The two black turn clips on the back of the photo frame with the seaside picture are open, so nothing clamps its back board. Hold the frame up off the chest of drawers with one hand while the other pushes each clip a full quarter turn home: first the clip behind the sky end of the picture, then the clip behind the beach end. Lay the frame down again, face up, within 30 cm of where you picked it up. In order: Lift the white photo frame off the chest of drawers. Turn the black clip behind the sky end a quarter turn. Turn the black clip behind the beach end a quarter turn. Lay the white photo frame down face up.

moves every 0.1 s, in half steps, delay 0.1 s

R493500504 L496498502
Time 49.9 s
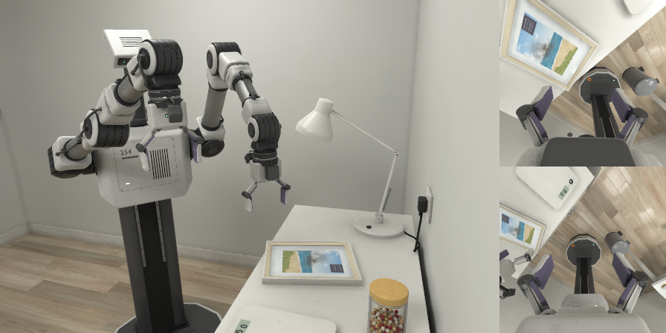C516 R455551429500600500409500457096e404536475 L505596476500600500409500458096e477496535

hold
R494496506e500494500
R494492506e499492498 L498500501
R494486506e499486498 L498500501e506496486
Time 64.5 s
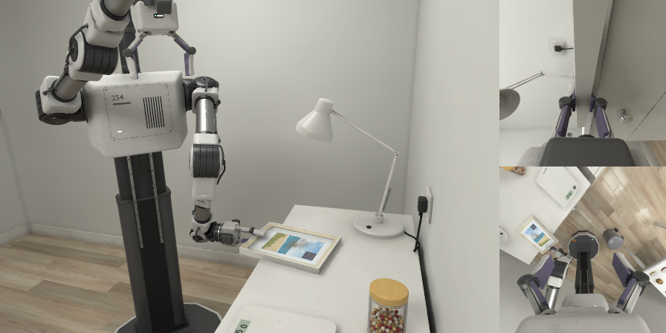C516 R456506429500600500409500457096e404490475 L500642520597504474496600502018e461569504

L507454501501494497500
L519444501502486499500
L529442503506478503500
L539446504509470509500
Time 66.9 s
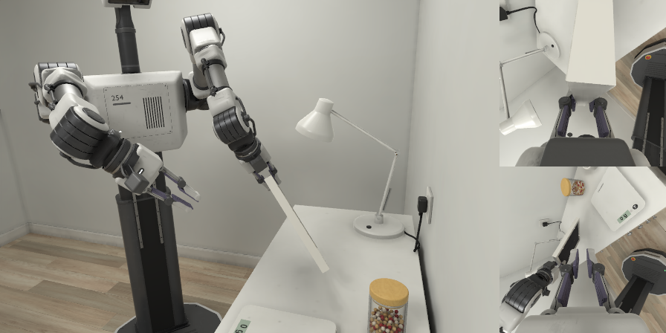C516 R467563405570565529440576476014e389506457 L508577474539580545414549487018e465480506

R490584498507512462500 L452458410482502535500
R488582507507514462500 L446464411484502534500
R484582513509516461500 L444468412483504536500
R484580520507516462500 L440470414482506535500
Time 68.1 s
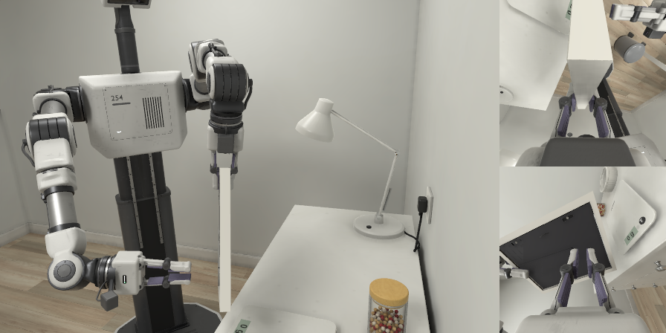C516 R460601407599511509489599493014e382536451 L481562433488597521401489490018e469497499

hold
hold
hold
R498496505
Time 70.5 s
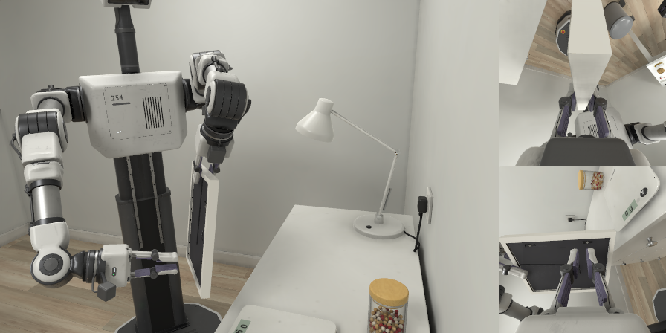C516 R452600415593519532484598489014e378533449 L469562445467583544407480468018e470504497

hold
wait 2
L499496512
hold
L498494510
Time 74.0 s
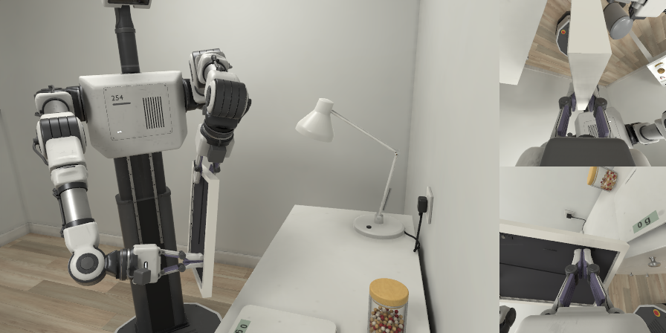C516 R464604423593517532495593465000e386537453 L469562445467583545407480468018e469503498

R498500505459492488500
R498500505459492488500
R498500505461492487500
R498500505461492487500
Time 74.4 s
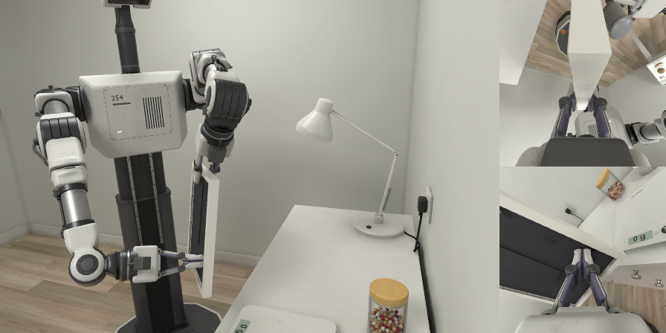C516 R464604423593517532505581441000e386537453 L469562445467583544407480468018e469503498

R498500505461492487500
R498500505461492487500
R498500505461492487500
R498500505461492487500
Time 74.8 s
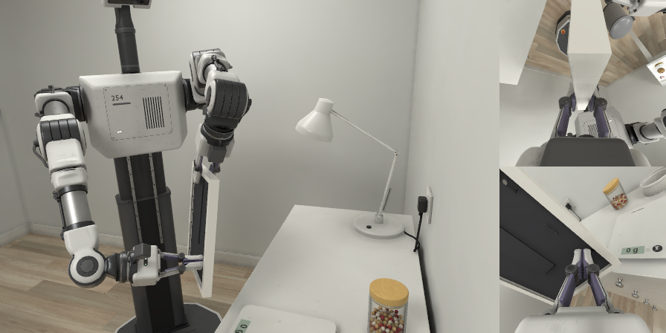C516 R464605423593517532515563424000e386538453 L469562445467583545407480469018e469503498

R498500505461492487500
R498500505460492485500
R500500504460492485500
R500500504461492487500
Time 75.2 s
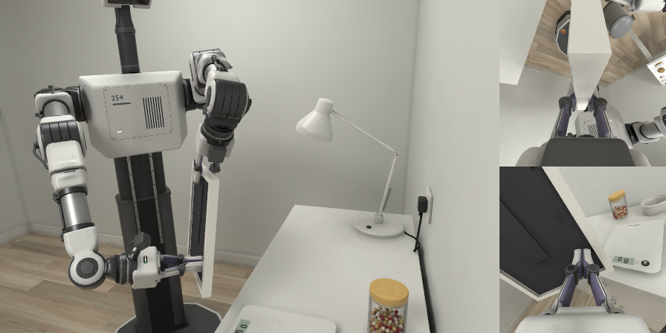C516 R464606423593517532524539411000e386539453 L469562445467583545407480469018e469503498

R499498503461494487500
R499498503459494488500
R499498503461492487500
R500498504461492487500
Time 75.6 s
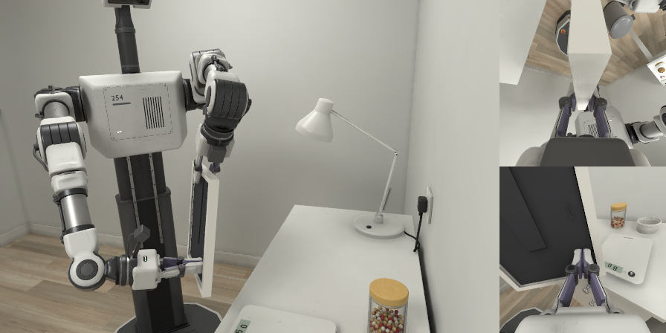C516 R464607423593517532530513405001e386540453 L469562445467583545407480469018e469503498

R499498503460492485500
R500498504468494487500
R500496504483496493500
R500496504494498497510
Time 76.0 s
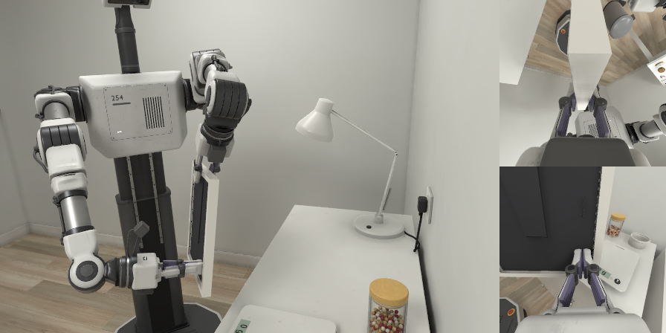C516 R464608422593517532535487407001e385541454 L469562445467583545407480469018e469503498

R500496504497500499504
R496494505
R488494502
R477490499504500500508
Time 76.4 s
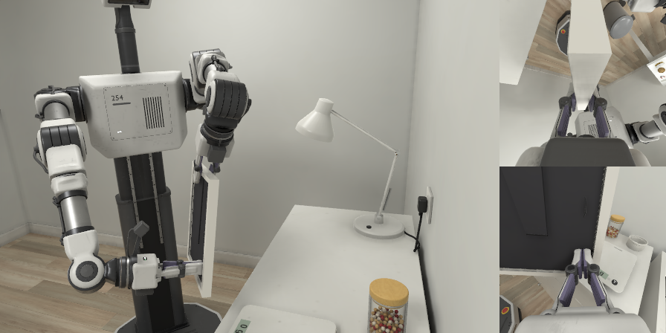C516 R464608422593517532535485407001e385541454 L469562445467583545407479469018e469503498

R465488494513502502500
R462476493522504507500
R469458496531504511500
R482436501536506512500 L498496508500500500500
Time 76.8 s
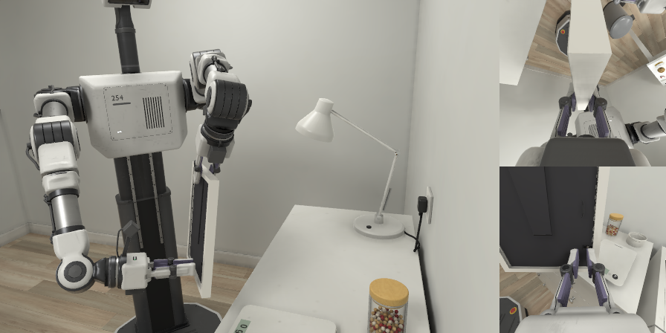C516 R458606420593517532533492406014e383538451 L469563445466583545407479469018e470503498

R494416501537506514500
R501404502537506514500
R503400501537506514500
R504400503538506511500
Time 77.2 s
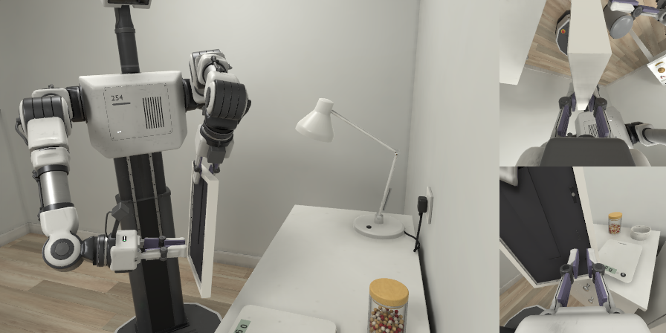C516 R456591420593517532529518406014e382522450 L469563445467583545407480469018e469503498

R503400501538506511500
R502412504533504512500
R502430504525504509500
R500456504535506511500
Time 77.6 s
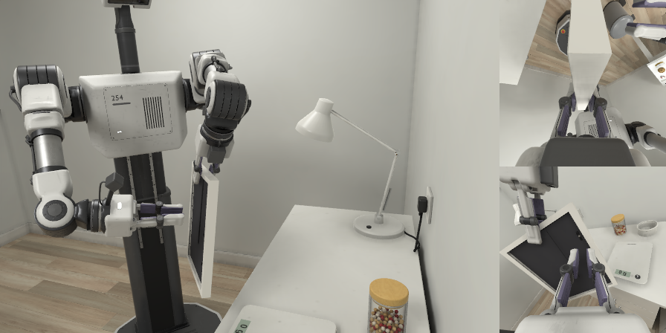C516 R456573419593517532522543413014e381506452 L469563445467583545407480469018e469503498

R499478503558510519500
R499494503582514526500
R499498503597518532500
R499498503599518533500
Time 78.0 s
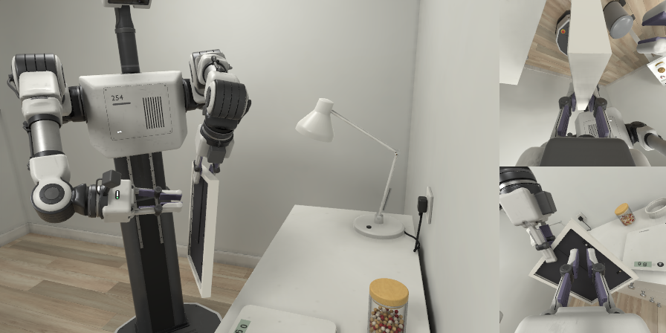C516 R457567419593517532509573433014e381502453 L469563445467583545407480469018e469503498

R500496504587516531500
R500498504563512521500
R500498504532506510500
hold
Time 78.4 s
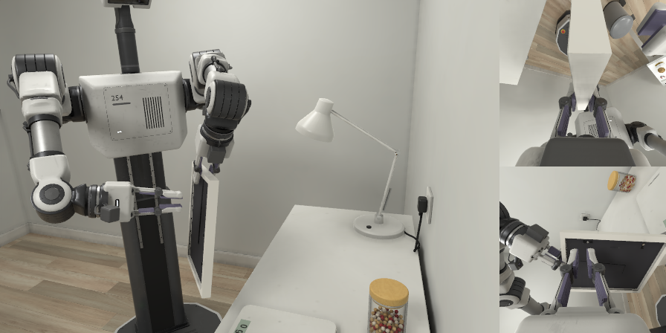C516 R457567419593517532487598484014e381502453 L469563445467583545407480469018e469503498

hold
L499496507
R500498504
R508500511
R519502519
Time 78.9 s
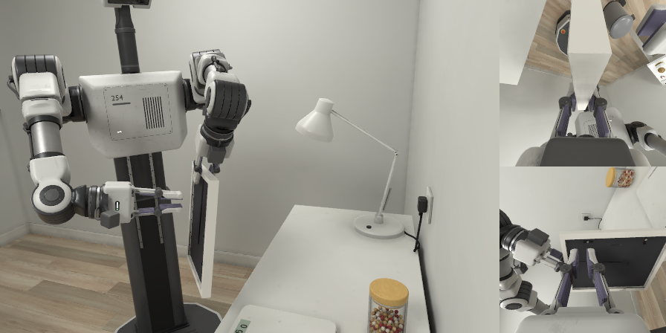C516 R457567419593517532486598489014e381502453 L469563445467583545407480469018e469503498

R536506529
R547510532500502500500
R546510530502502499500
R537506523
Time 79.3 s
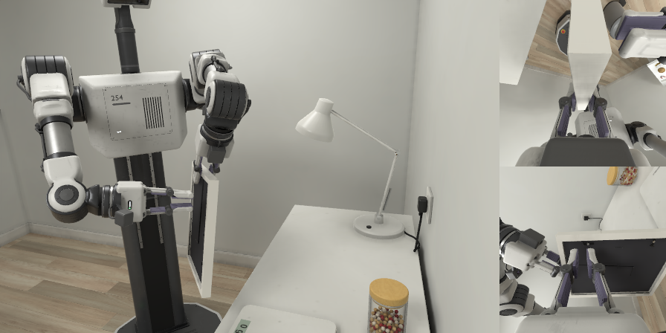C516 R463569423593517532486598489014e386503456 L469563445467583545407480469018e469503498

R522502515
R512500510
hold
hold
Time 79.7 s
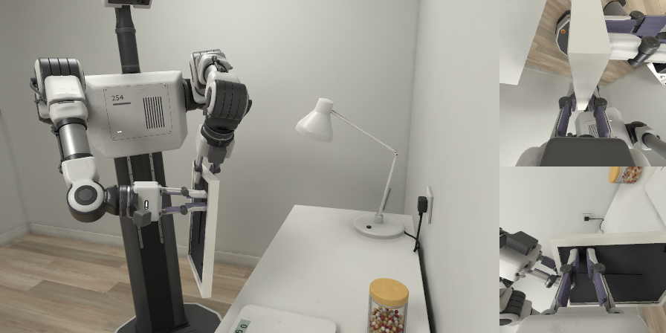C516 R469570426594516532486599490014e390504458 L469563445467583545407479469018e469503498

R499498503500500500486
hold
hold
hold
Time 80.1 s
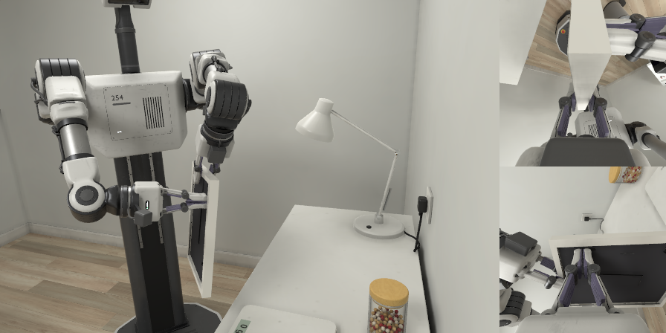C516 R469570426594516532486599490001e390504458 L469563445467583545407480469018e469503498

R500498504497500499500
R498498505484498495500
R499500507472494490500
R499500507462492489500
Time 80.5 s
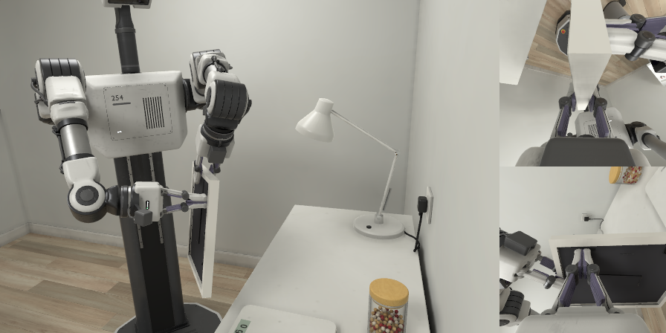C516 R469570426594516531487598487000e390504458 L469563445467583545407480469018e469503498

R499502507461492487500
R499502507458494486500
R498502508460494485500
R497500506461494487500
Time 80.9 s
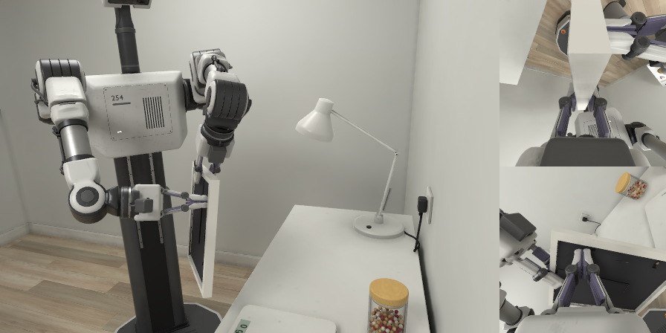C516 R469571426594516532497593462000e390505458 L469563445467583545407480469018e469503498

R498500505461492487500
R498502505459492488500
R499502507459492488500
R498502505461492487500
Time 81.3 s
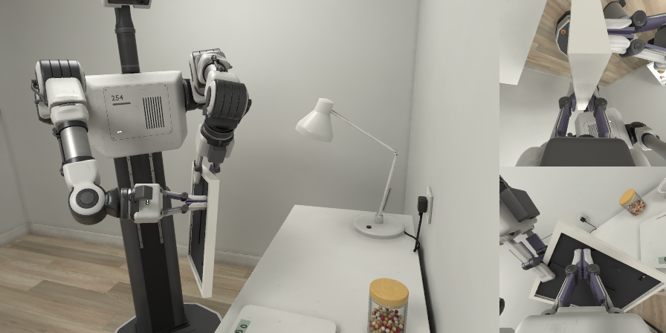C516 R468572427594516532507579440000e390505457 L469563445467583545407480468018e469503498

R498500505461492487500
R498500505461492487500
R498500505459494488500
R498502505459492488500
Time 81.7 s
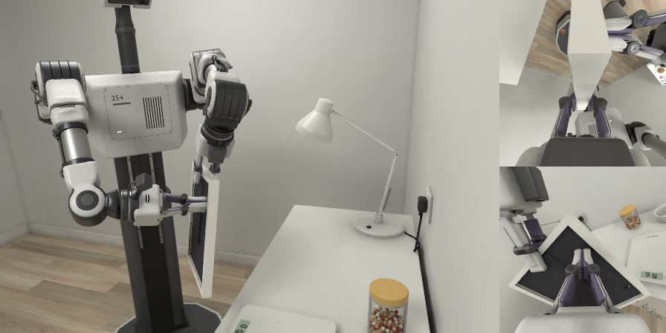C516 R468572427594516532516561422000e390506457 L469563445467583545407480469018e469503498

R500502504461492487500
R500500504461492487500
R500500504460492485500 L498496505
R498500505458492486500
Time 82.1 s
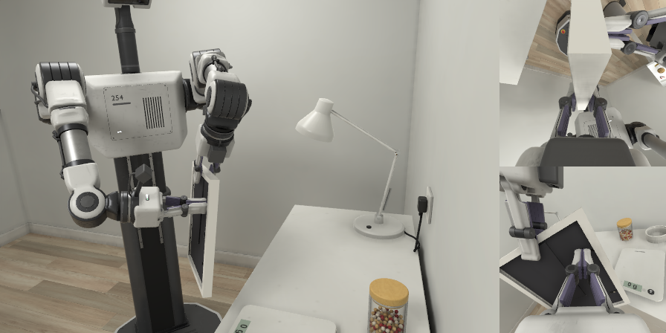C516 R468573427594516531524537410000e390506457 L469562445467583545407480468018e469503498

R498502505459492488500
R500500504461492487500
R500500504461492487500
R500500504461492487500 L498498505500500500500
